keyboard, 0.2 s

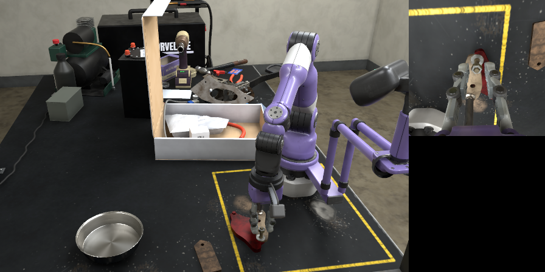R 125 578 653, 0 100 0, -99 0 -15, 21. Camera 658, 0 48 88, 100 0 0

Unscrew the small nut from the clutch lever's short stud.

> e13 x11
